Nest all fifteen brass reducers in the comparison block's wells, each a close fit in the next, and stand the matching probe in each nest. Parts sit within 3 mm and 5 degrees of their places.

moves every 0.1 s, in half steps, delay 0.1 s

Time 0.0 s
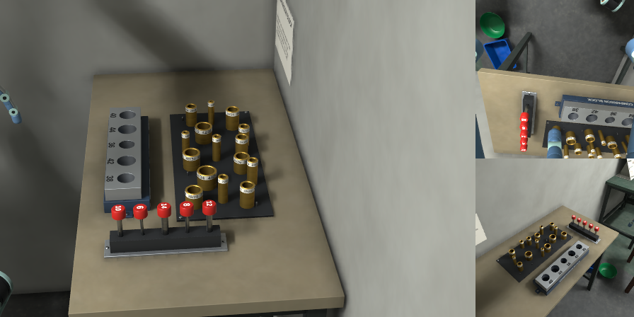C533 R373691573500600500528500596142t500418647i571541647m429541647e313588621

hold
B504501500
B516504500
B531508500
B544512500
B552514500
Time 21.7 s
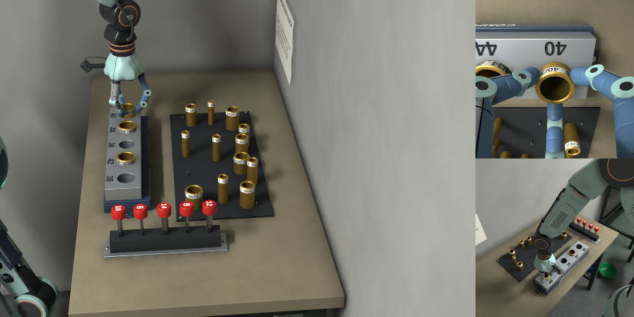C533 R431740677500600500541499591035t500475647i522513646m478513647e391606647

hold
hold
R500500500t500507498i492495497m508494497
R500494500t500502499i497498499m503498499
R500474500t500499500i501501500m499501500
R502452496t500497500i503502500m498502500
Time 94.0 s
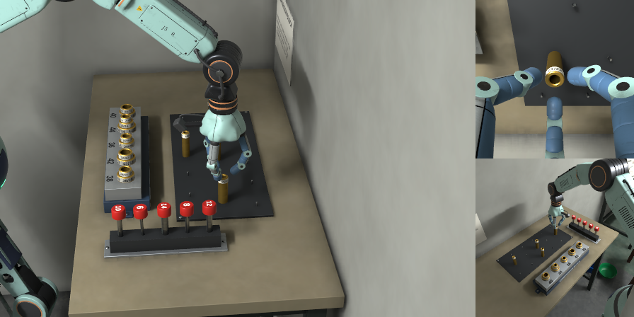C533 R491737605500600500541500591031t500477647i521512647m479512646e417631614

R500522500t500505500i495498500m504498500
R498514500
Rt500505500i495497500m504498500
Rt500505500i495497500m504498500
Rt500505500i495497500m504498500
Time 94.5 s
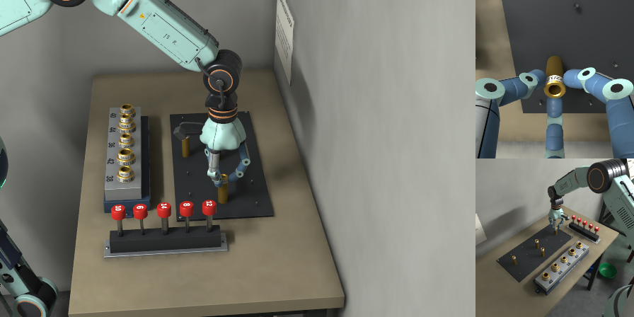C533 R491742605500600500541500591021t500482647i516509647m483510647e418633614

Rt500500499i499499500m502499500
Rt500504498i495497497m504497498
Rt500507496i491494494m508495495
Rt500510496i488493493m511493494
R500498500m511494494
R500480500
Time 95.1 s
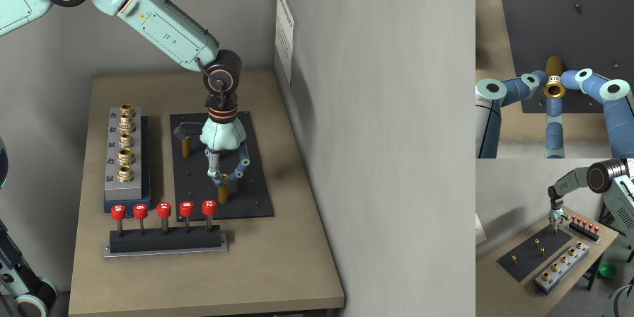C533 R491742605500600500541500591017t500484646i514508646m485509646e418633614

R496460502
R477456509
R455462515
R436462523
R423462528
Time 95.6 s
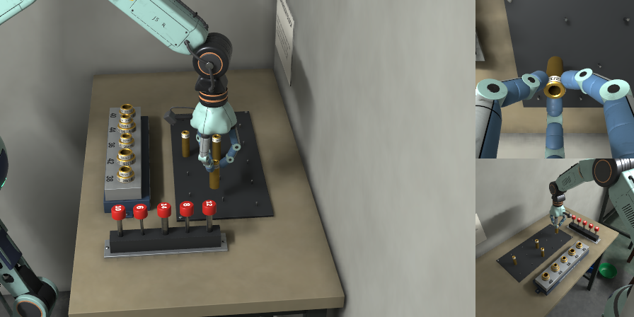C533 R485732607501600500541500591017t500484647i514508646m485509646e413625615

R415464531
R415466529
R415468529
R413470532
R413472532
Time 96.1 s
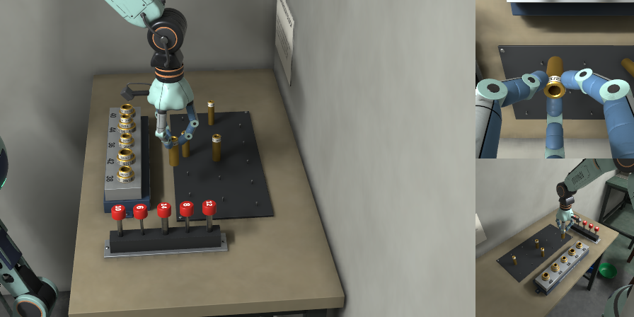C533 R462723615501600500541500591017t500484647i514508646m485509646e396607619

R413474530
R415478529
R422488526
R444504520
R469514511i489495495m511493494
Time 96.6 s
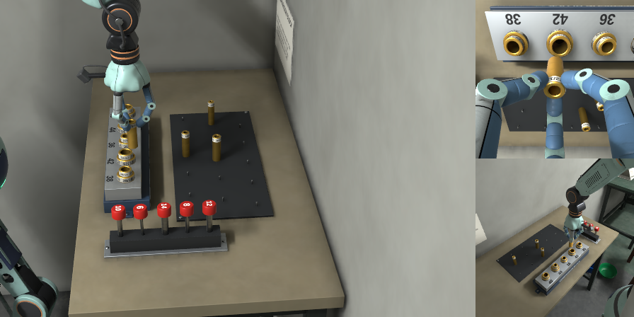C533 R439718623501600500541500591017t500484647i514508646m485509646e377596622

R488512503
hold
hold
hold
R498504500
R498510500
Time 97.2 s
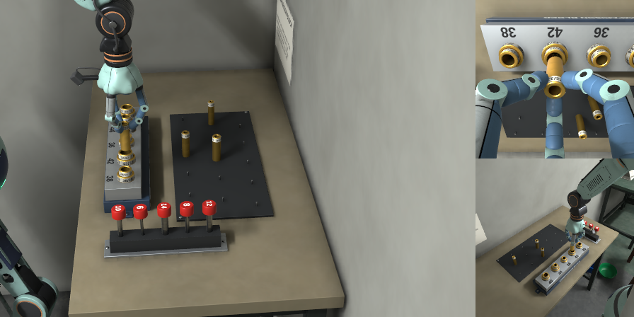C533 R437720624500600500541500591017t500484647i514508647m485509646e376595623

R500512500
R500514500
R500522500
R500532500
R500540500
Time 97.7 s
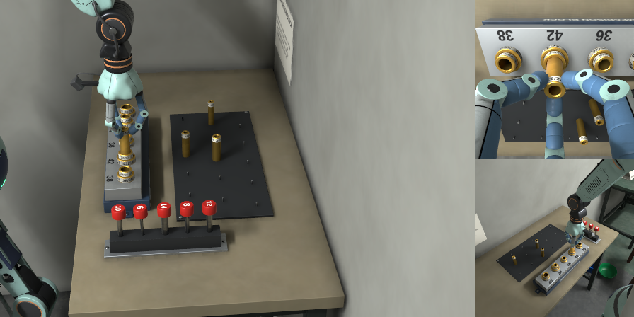C533 R436725624500600500541500591017t500484647i514508647m485509646e379597623

R500542500
R500536500
R500526500
R500512500
hold
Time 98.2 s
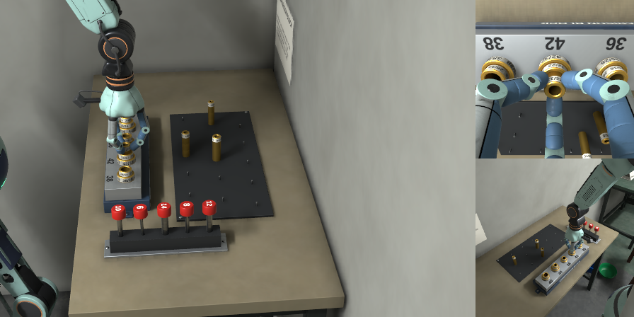C533 R437735624500600500541500591017t500484647i514508647m485509646e387601623

hold
Rt500504498i495497497m506497497
R500494500t500499500i499500500m501500500
R500472500t500498500i502501500m498501500
R504450504t500496500i503502500m496502500
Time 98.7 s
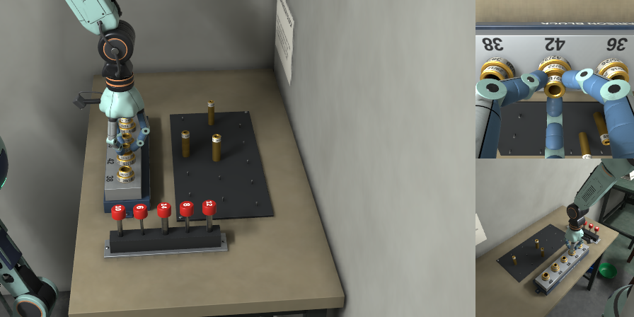C533 R437734624500600500541500591019t500483647i515509647m484509647e387601623

R523448512t500494500i506503500m495503500
R547462521t500495500i505503500m497502500
R574482532
R591498540t500501500i500500499m501500500
R595508544t500501500i499499500
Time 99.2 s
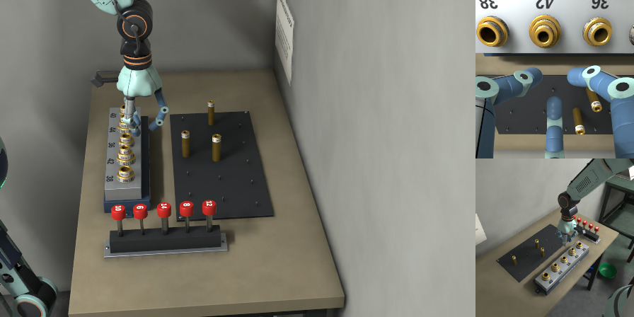C533 R449724630500600500541500591031t500477647i520512647m480512647e385600624

R595512544
R595518544
R595522544
R593526542
R587532539
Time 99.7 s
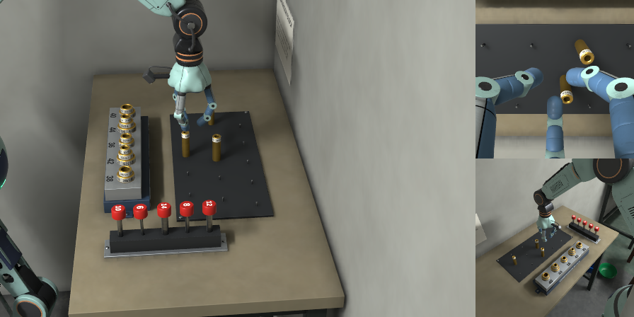C533 R475728642499600500541500591029t500478647i519511647m481512647e403614630

R564536529
R538536518
R517524506
hold
hold
